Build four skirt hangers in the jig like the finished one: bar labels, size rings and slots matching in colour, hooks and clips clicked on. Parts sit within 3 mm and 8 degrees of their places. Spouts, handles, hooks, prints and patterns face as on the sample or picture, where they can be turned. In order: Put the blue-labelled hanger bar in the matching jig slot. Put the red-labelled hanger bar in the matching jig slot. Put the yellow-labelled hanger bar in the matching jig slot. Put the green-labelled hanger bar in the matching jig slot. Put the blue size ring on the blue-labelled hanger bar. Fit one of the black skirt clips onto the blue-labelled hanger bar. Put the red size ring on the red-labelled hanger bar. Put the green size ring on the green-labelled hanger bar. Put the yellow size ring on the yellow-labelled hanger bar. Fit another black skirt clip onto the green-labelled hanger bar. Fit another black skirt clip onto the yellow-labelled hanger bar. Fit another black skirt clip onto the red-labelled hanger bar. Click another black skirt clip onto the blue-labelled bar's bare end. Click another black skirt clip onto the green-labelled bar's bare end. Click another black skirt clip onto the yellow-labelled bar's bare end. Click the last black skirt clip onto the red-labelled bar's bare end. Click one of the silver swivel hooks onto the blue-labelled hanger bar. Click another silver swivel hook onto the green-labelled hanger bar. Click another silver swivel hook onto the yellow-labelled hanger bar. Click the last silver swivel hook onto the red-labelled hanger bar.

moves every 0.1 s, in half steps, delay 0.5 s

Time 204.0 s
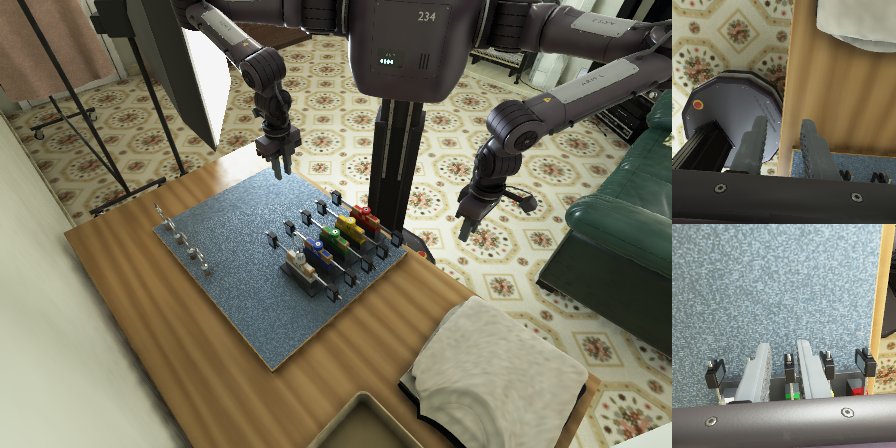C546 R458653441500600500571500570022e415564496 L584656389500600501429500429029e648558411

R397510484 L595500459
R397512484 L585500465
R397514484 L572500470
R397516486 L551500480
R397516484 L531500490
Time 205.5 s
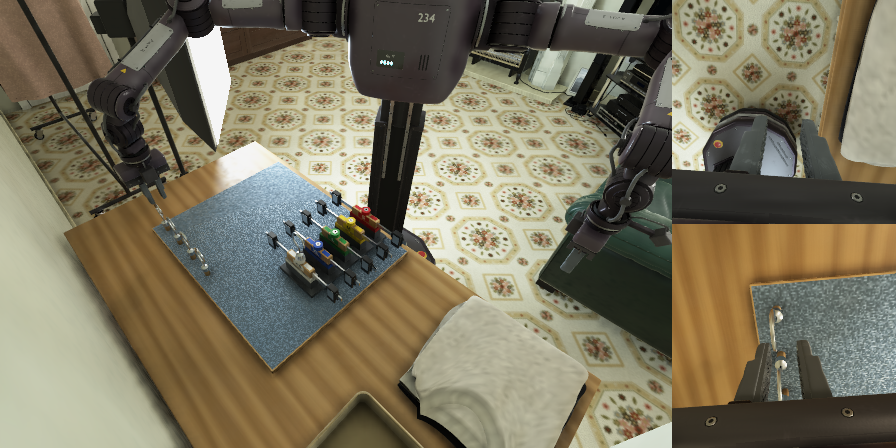C546 R377665428500600501571499571022e415565484 L628656369500600500429500430029e664560429

hold
R502512502500502500500
R504528501500504500500
R504544501500504500500
R504552501
R504554503500502500500
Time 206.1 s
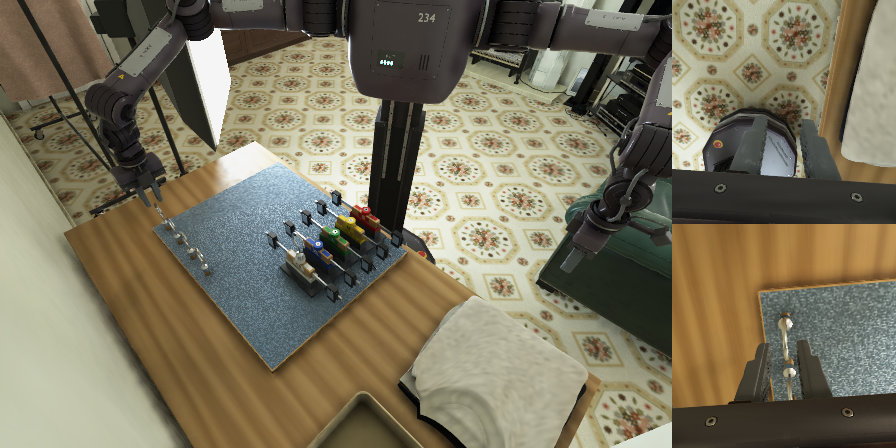C546 R376666428500600500571500571022e416565483 L629656369500600500429500430029e664560429

R502548502
R502536500
R502522502
R502508502
hold
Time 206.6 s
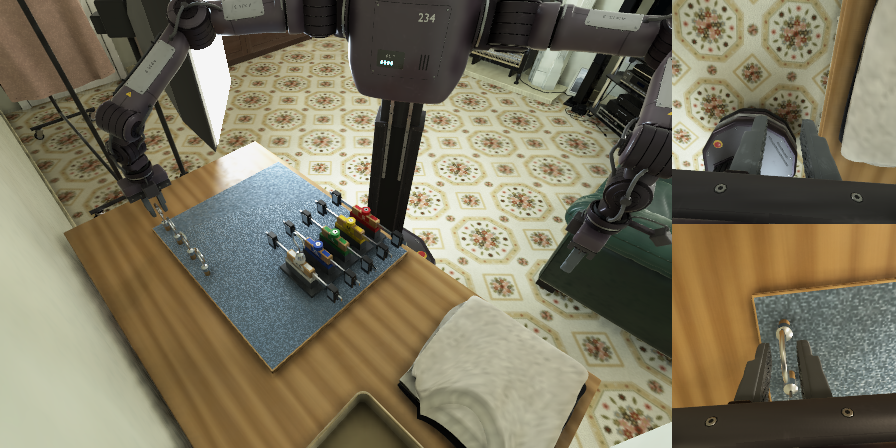C546 R376679428500600501573499568022e417570478 L629656369500600500429500430029e664560429

hold
R502498502500500500478
hold
hold
hold
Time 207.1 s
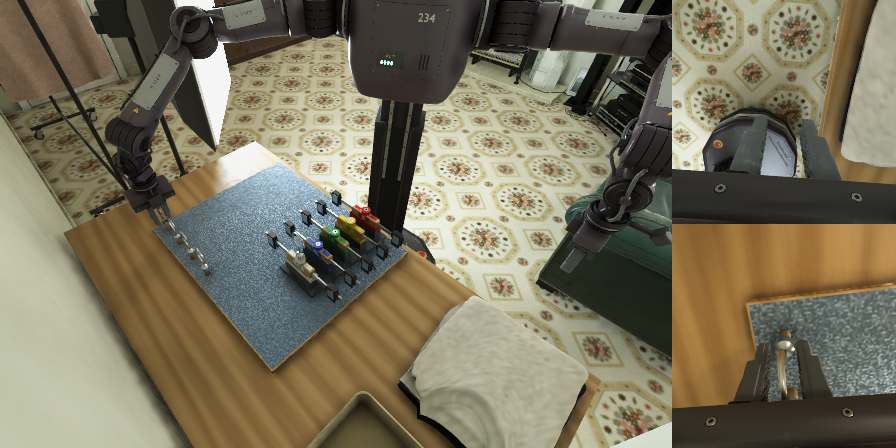C546 R376685428500600501573500568022e417573476 L629656369500600500429500430029e664561429

hold
hold
hold
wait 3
R502490502
R502476500
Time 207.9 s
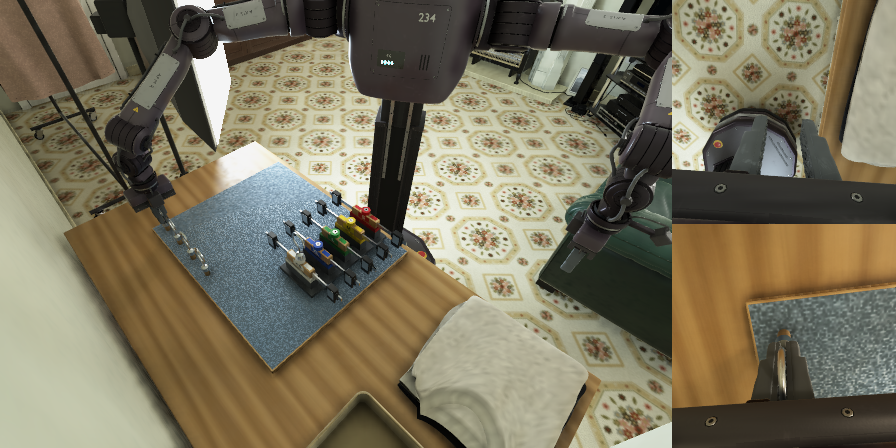C546 R376684428500600501573500568004e417573476 L629656369500600500429500430029e664560429

R511454498
R528438496498500500500
R554434487
R578442480498500498500
R593454477498498498500
R598464473498498498500
